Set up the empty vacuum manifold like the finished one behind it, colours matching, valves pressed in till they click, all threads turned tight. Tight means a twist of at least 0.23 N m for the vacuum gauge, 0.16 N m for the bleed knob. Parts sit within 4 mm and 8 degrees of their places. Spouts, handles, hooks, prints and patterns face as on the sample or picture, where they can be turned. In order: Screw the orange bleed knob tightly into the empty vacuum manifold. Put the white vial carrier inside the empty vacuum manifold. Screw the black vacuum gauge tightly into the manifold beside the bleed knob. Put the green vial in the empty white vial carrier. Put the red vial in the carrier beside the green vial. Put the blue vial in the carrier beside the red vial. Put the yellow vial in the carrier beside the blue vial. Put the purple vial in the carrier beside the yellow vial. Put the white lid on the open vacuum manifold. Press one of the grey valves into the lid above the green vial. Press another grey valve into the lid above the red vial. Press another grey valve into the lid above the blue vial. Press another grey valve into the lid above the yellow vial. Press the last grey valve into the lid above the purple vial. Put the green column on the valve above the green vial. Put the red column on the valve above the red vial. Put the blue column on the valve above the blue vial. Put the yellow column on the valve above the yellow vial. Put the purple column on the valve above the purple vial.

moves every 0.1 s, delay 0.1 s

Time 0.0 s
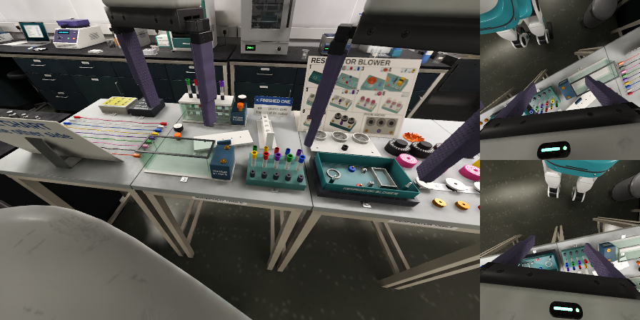C543 R541538293500600500412500547128e592485239 L471538322500600500412500547128e404479288 E529544

hold
R500497500 L500497500
R500490500e500491500 L500490500e500491500
R500482500e500482500 L500482500e500482500
R500479500e500478500 L500479500e500478500
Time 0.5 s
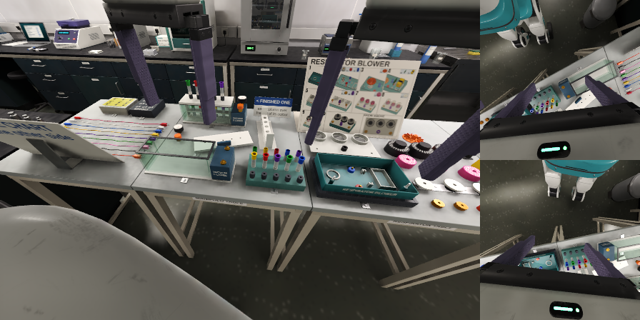C543 R541537293500600500412500547128e592486239 L471537322500600500412500547128e404480288 E529544

R500482500e501480500 L500481500e500480500
R500487500e501485500 L500487500e499485501
Le499493501
hold
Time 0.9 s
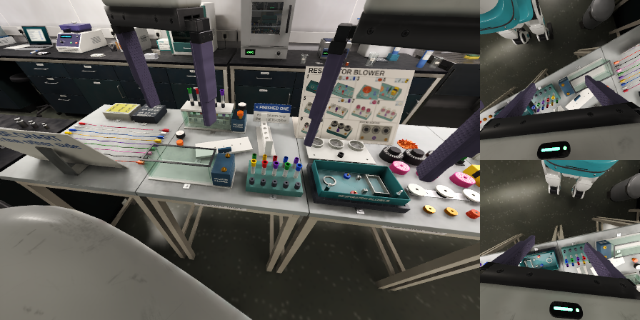C543 R541538293500600500412500547128e592485239 L471538322500600500412500547128e404479288 E529544

hold
hold
hold
B502500501
B510500503
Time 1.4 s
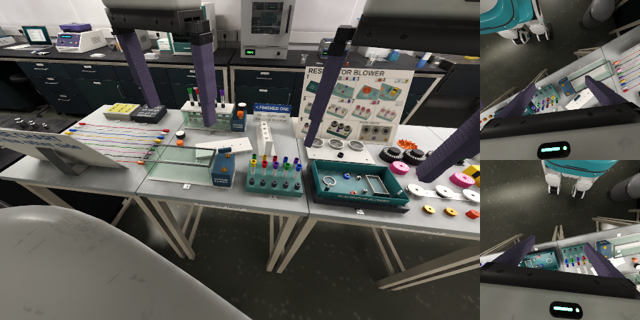C543 R541538293500600500412500547128e592485239 L471538322500600500412500547128e404479288 E529544

B524500507
B539500511
B550501514
B556501515
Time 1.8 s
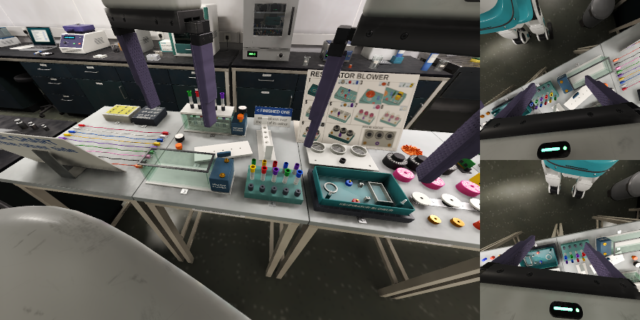C543 R541538293500600501412500547128e592485240 L471538322500600501412500547128e404479289 E529544

B556501515
B552501514
B543500512
B530500509
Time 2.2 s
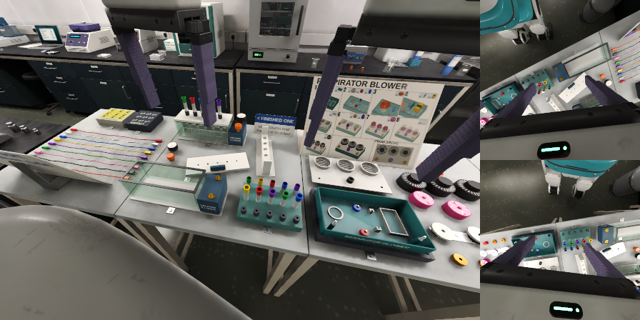C543 R541538293500600500412500547128e592485239 L471538322500600500412500547128e404479288 E529544

B515500505
hold
hold
hold
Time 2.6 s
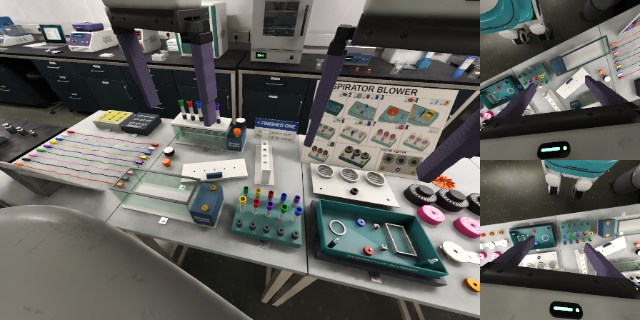C543 R541538293500600500412500547128e592485239 L471538322500600500412500547128e404479288 E529544

hold
hold
hold
hold
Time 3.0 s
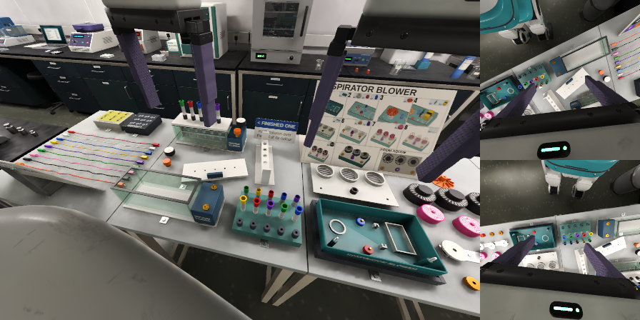C543 R541538293500600500412500547128e592485239 L471538322500600500412500547128e404479288 E529544

E497500
E480501
E454503
E432505
E428505
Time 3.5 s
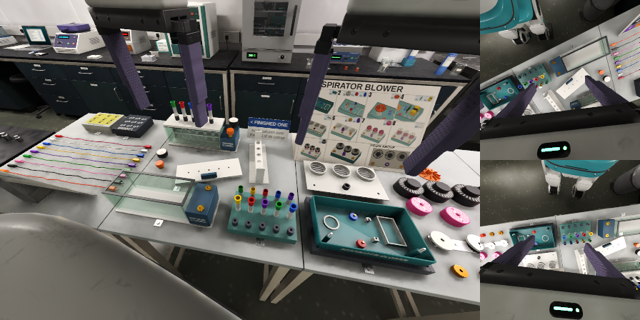C544 R536538296500600500408500540128e591485246 L464538319500600500408500540128e400479281 E524544

E447504
hold
hold
hold
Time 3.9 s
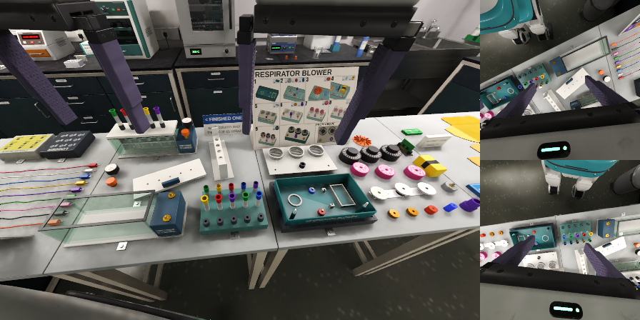C545 R519538303500600500401500516128e584484268 L443538308500600500401500516128e390478255 E510546

hold
hold
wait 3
L499499500500499499500
L497497500501497499500
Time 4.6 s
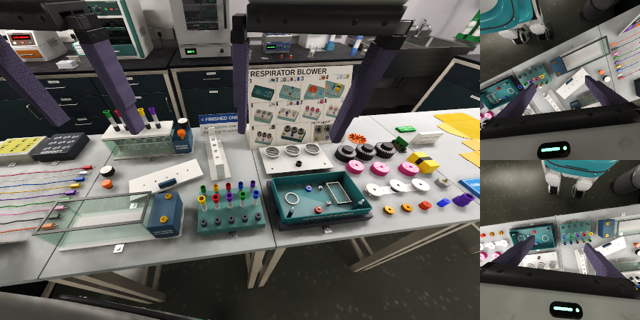C545 R518538303500600500401500515128e584484269 L442537307500600500401500515128e390478253 E509546

L495496501502496498500
L494495501502494497500
L493494501502493496500
L491493501502492495500e490506489
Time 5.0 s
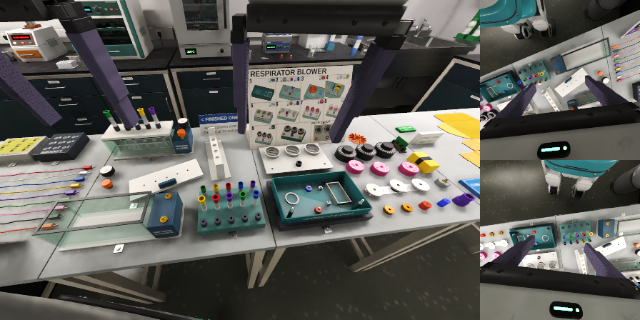C545 R518538303500600500401500515128e584484269 L440536307504600503400504507128e387480251 E509546

L490492501502490494500e489507487
L489490500502489493500e488510486
L488490500502488492500e486513486
L488491501503488491500e485515486
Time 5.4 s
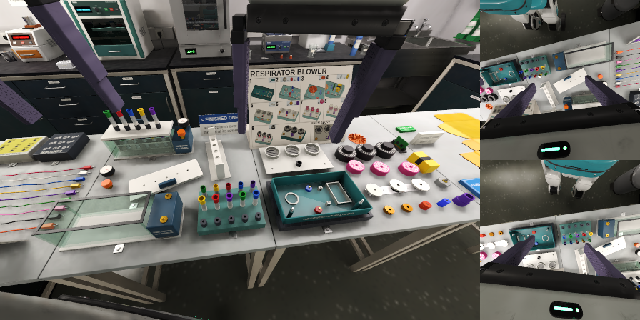C545 R518538303500600500401500515128e584484269 L435532308513599508401514492128e382483246 E509546

L488491500502487490500e484517486
L488491499502487489500e484520487
L488491500501487488500e484523488
L489491500501487486500e484525489
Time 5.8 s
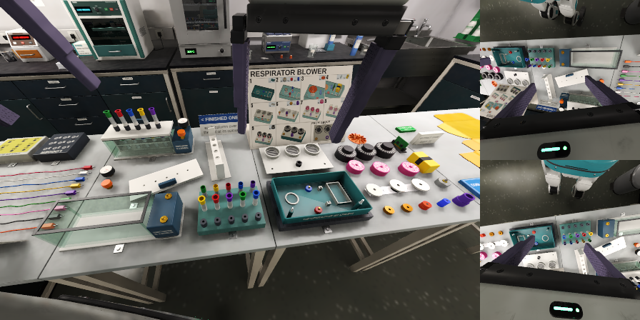C545 R518538303500600500401500515128e584484269 L430528308527595515408531474128e375492240 E509546

L491492500500487485500
L493493500499488485500
L495494501498489484500
L497494502497489484500e489531500
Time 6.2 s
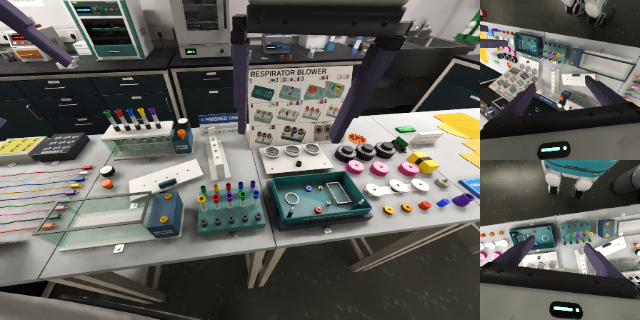C545 R518538303500600500401500515128e584484270 L426524308545586522425550458128e368504236 E509546

L499496502495490484500e492528502
L502498502494491485500e493529506
L505501503492491486500
L507505505489491488500e497523513
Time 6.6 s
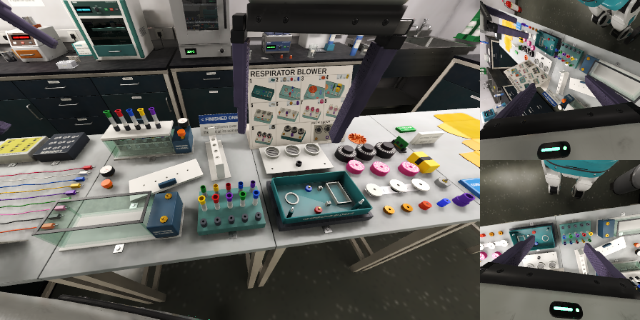C545 R518538303500600500401500515128e584484269 L426523309562575524446563443128e364518238 E509546

L509509505486491490500e498523516
L510514506484490492500e499519516
L511517506483489494500e500515515
L513519505482489496500
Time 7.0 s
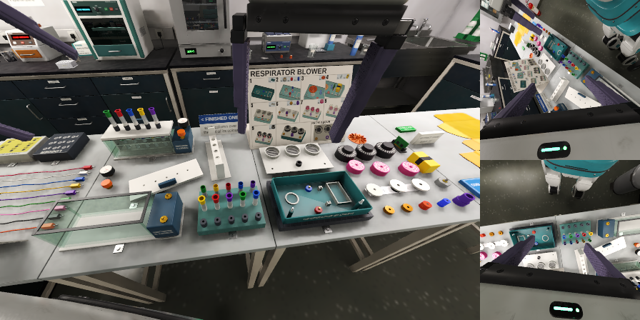C545 R518538303500600500401500515128e584484269 L430527311569570518466555424128e363527244 E509546

L514520504481489498500e502509516
L515520504481489500500e504509517
Re501498500 L515519504482489501500e504503516
Re500500499 L515519503482489502500e504499514
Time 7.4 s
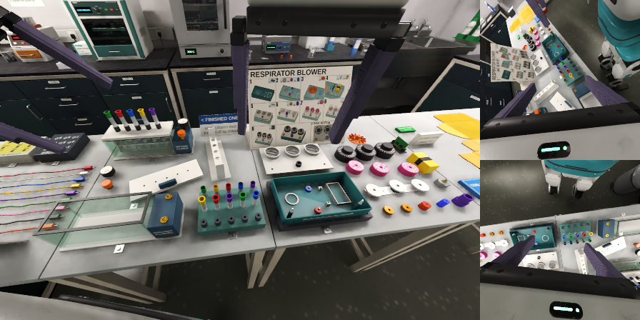C545 R518538303500600500401500515128e584485270 L437537313569572510481531407128e364533251 E509546

Re500501498 L516519502481488504500e505497516
L517520502481487506500e507496518
L515518501483487508500e506493515
L512517500485487508500e506491512
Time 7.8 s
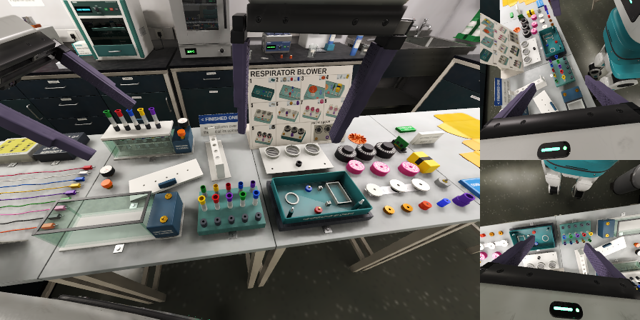C545 R518538303500600500401500515128e583484269 L443544314563578502497504400128e366532258 E509546

L509516500487487509500e505489510
L507515500488487509500e506488511
L505515500489486510500e506487510
L502515500490485511500e505486507
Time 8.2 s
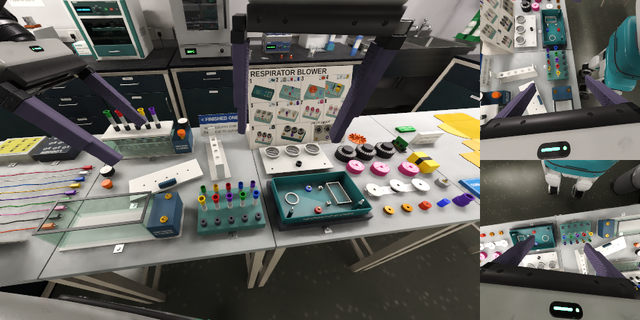C545 R518538303500600500401500515128e583484269 L447551314552585497518485403128e369527264 E509546

L499513500491485511500e505483505
L496512501492485511500e505483504
L494511501494484511500e505484503
L492510501495484511500e504485501
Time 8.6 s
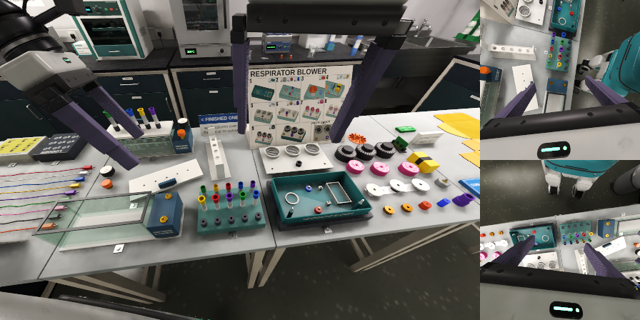C545 R518538303500600500401500515128e583484269 L446557314538592495543478413128e371520266 E509546

L490508501495484511500e504484500
L488507501496484510500e504483498
L487507501497484510500e503484496
L486506501498485509500e503485495
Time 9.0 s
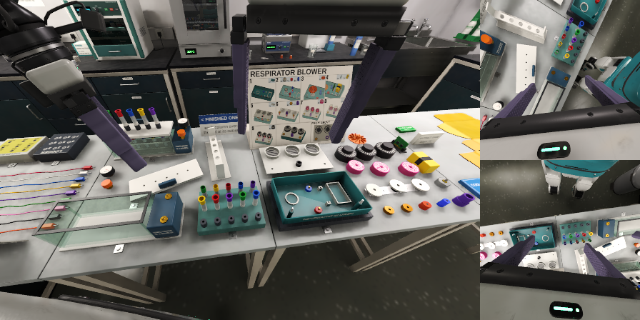C545 R518538303500600500401500515128e583484269 L441560315524597496567481428128e373513266 E509546

L486504501499486508500e503487495
L486503501499486508500e503488496
L486502501499487507500e503487495
L486502500500488506500e502489494
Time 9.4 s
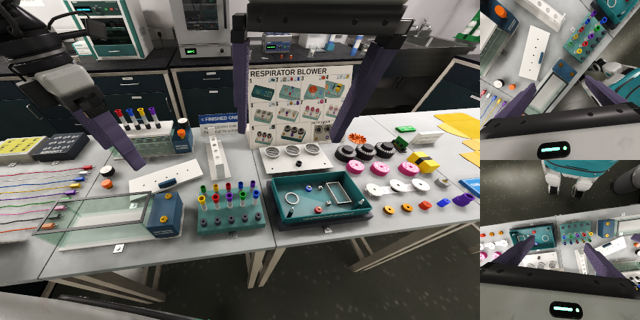C545 R518538303500600500401500515128e583484269 L435562315512599498583489445128e374507264 E509546

L487501500500489506500e501491494
L488501500500490505500e502492496
L489501500500491505500e502493496
L491500500500493504500e502494497
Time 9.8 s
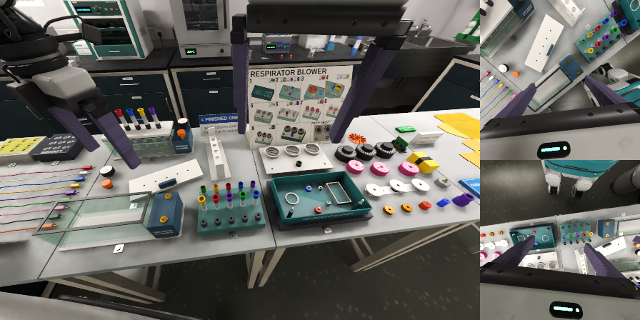C545 R518538303500600500401500515128e583484269 L430563315504600499591496460128e375503262 E509546

L493500500500494503500e501494496
L494500500500496502500e500496497
L496500499500497501500e500498498
hold
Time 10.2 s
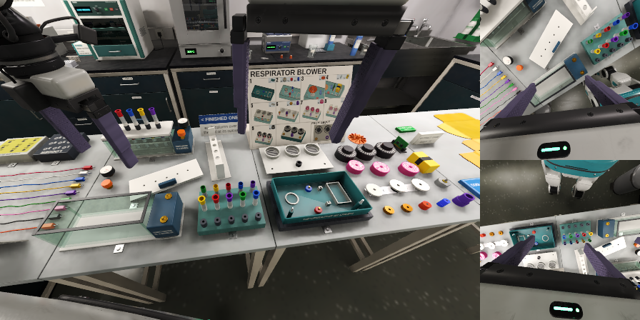C545 R518538303500600500401500515128e583484269 L427563315500600500595499467128e375500260 E509546

L500500500
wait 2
R508500497 L495505503e497508501
R518500494 L488511506500500500460e493518503
R533500490 L478520512500500500460e488530503
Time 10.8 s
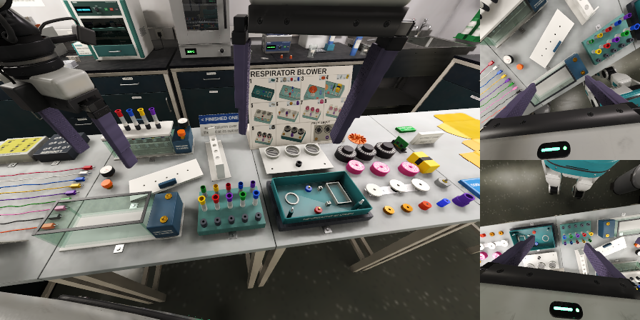C545 R519538303500600500401500515128e585484269 L426563315500600500595500468128e375501260 E509546

R547500486 L468529517501500500460e486538502
R557500483 L462535520e487540500
R560499481 L459537521e491537500
R561500480 L457538521500500501460e494529499
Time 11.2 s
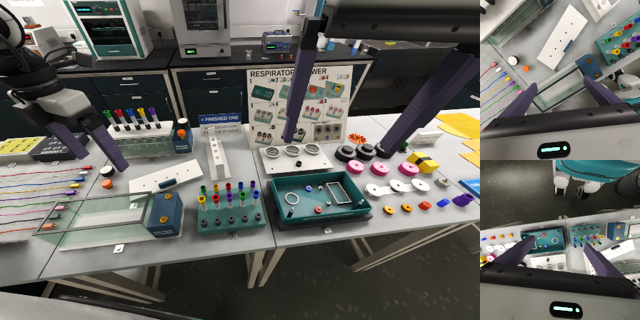C545 R538538297499600501401499515128e602488260 L413575322501600500595499468109e369517261 E509546

R561500481 L457539522500500501466e497519500
R562500481 L458539522501500501500e499513502
R562499481e531522462 L459539522e500510504
R562499480e526521460 L463538520
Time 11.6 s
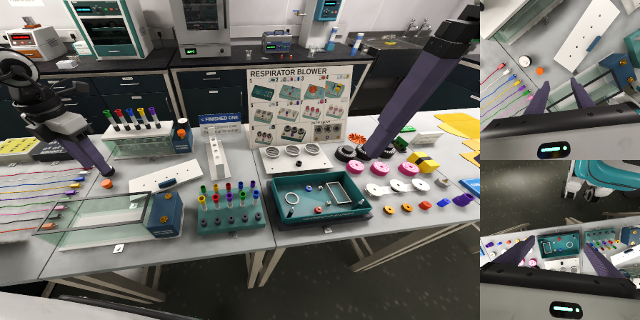C545 R565538289499600501401499515128e621497244 L394592331501600499595499468055e368526261 E509546

R561500481e520519459 L468536517
R557500482e513511458 L480528512
R552499484e507502458 L492519506
R539499488e502498468 L499509503
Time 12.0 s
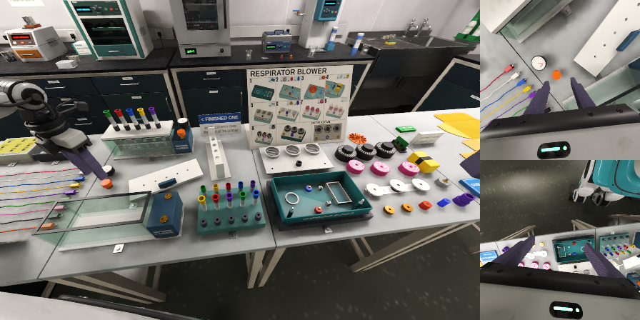C545 R591538281499600501401499515128e630505226 L380607337500600499595499468055e369528265 E509546

R525500492e500498480 L500503501
R513499497e499498491
R505499499e499498497
hold
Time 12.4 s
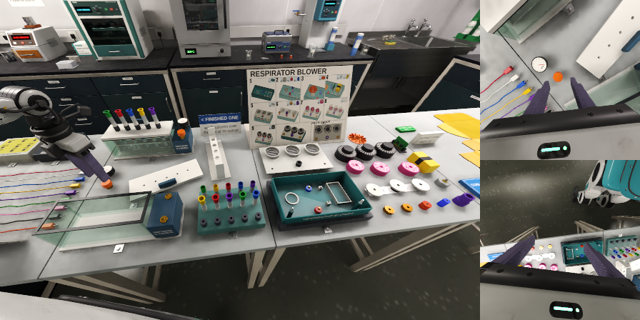C545 R603538277499600500401499515128e631505216 L380610338500600500595500468055e369529265 E509546

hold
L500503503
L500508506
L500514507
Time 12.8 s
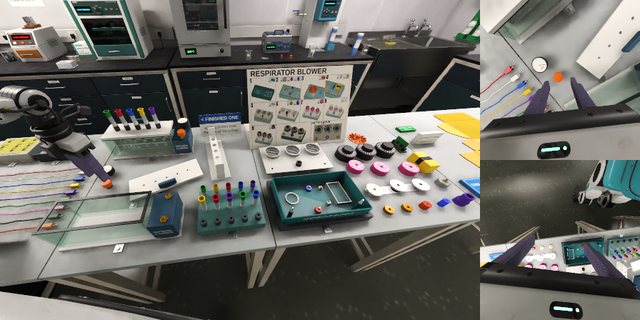C545 R603538277500600500401500515128e631505216 L380610339500600500595500468055e369529266 E509546

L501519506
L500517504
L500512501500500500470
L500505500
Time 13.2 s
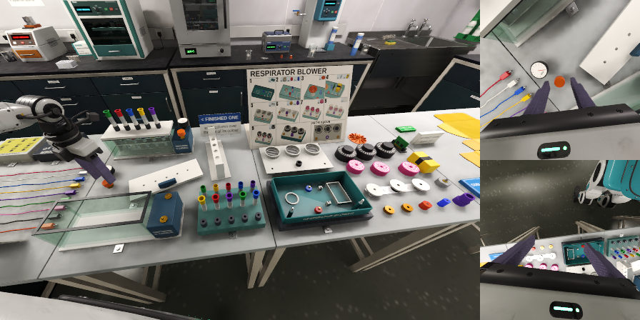C545 R603538277500600500401500515128e631505216 L380617341500600500595500468055e371529269 E509546

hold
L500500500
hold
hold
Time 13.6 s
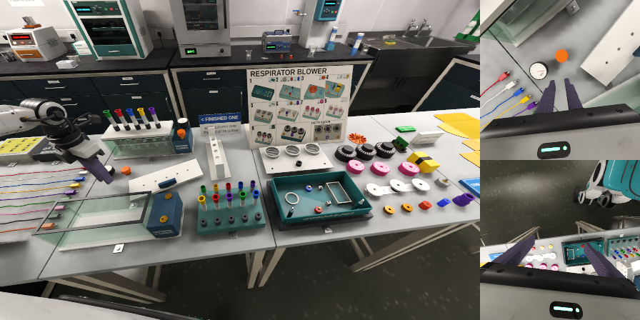C545 R603538277500600500401500515128e631505216 L380619341500600500595500468025e371530270 E509546

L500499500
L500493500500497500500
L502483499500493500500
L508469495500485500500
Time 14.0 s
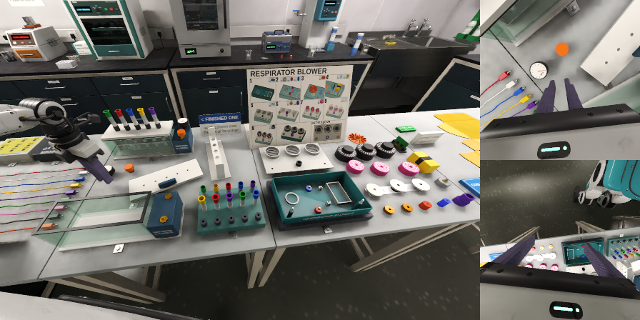C545 R603538277500600500401500515128e631505216 L380617341500600500595500470025e371529269 E509546

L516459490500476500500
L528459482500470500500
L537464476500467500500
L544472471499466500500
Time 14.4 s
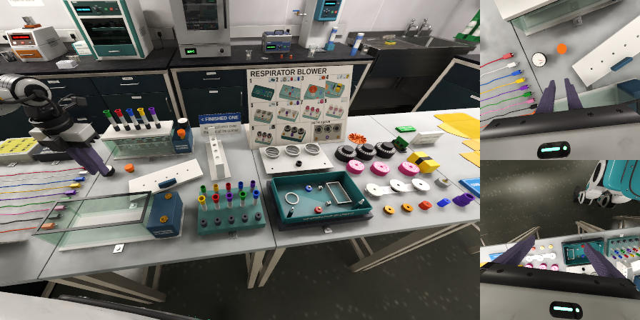C545 R603538277500600500401500515128e631505216 L387602337500600501600500502025e369528264 E509546

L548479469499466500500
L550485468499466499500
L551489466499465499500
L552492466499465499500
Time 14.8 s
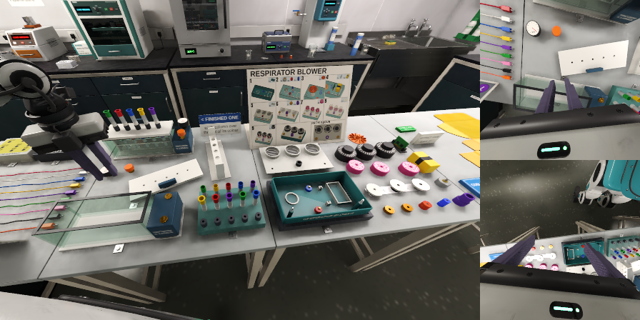C545 R603538277500600500401500515128e631505216 L408592324499600501586500551025e367528260 E509546

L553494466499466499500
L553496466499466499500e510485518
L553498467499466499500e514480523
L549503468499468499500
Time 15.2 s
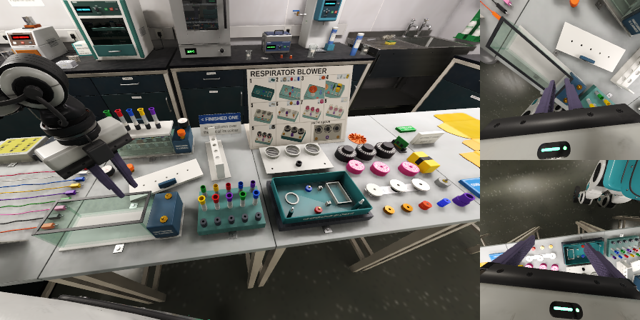C545 R603538277500600500401500515128e631505216 L430588309499600501549499587025e370524265 E509546

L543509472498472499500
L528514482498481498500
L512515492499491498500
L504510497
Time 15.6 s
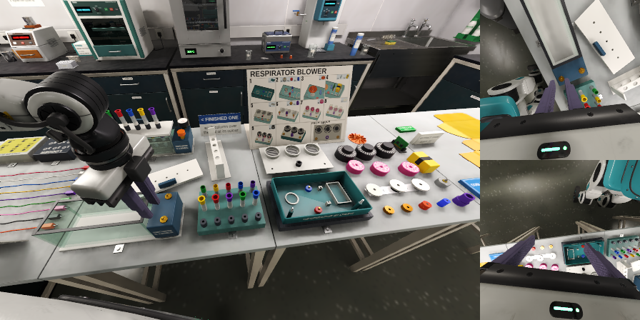C545 R603538277500600500401500515128e630505216 L447591298499600501511499599025e376518275 E509546

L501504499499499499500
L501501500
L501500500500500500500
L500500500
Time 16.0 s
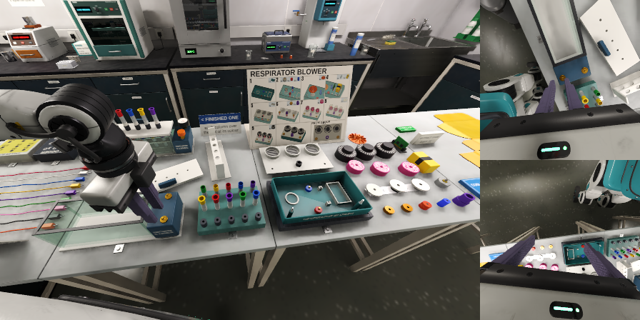C545 R603538277500600500401500515128e631505216 L448594298500600500507500600025e377519276 E509546

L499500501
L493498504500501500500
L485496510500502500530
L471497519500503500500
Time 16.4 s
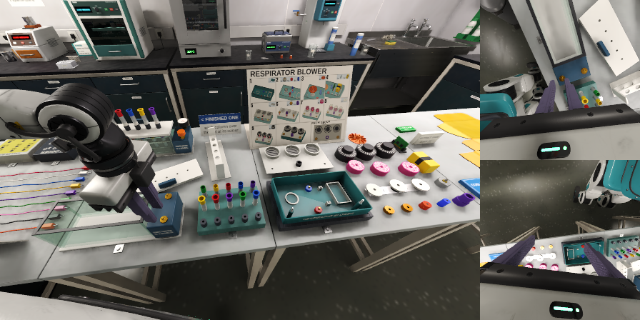C545 R603538277500600500401500515128e631505216 L447594298500600500508500600025e376519275 E509546

L458499526500504500500
L450502531500505500500
L447505533500505500500
L446506534500505501500
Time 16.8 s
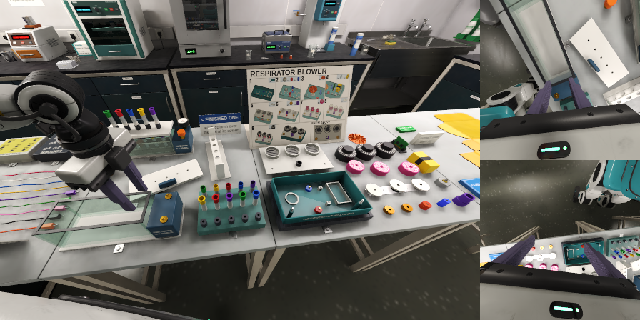C545 R603538277500600500401500515128e631505216 L430593309501600500514500599054e369526265 E509546

L445507534501506501500
L445508535501506501500e498502494
L446510535501505501500e501498502
L447513535501505501500
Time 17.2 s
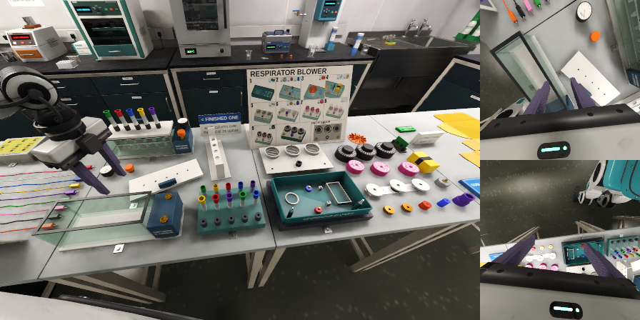C545 R603538277500600500401500515128e631505216 L406596323501600499522501597055e367529260 E509546

L449519533501506501500
L456527529501506501500
L465533524501505501500
L480529514
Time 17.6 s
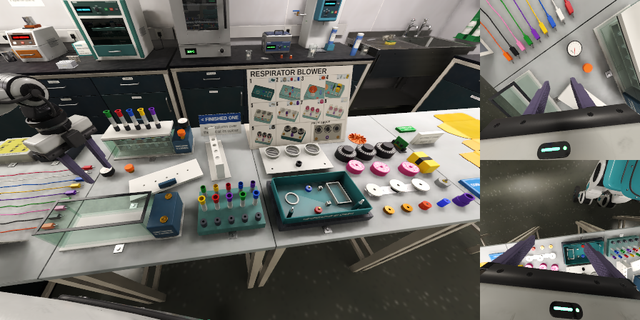C545 R603538277500600500401500515128e631505216 L384605337501600499530501595055e369529264 E509546

L493521506501501501500
L500511502501501501500
L501504501
hold
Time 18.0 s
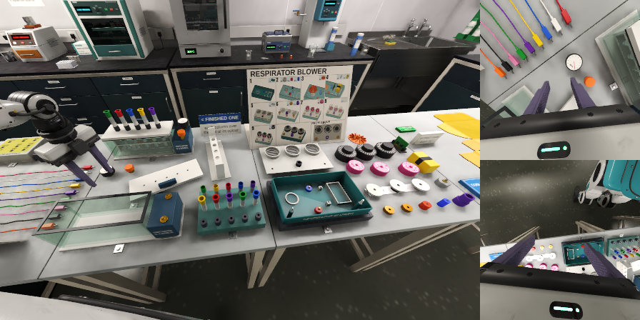C545 R603538277500600500401500515128e631505216 L379614340500600499533500594055e370530268 E509546

hold
L503498506
L508496512
L514494522
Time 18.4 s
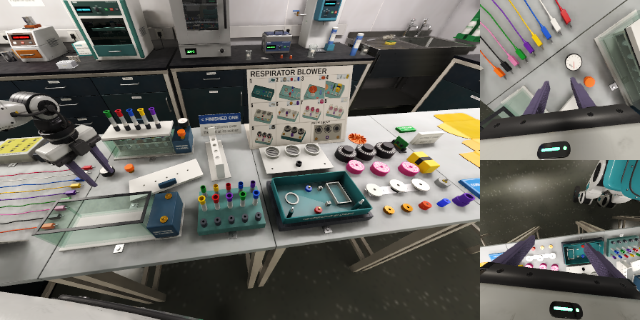C545 R603538277500600500401500515128e631505216 L379614341500600500533500594055e371530269 E509546

L519492531e520491530
L522494535e525492534
L521499533e526497532
L513507521
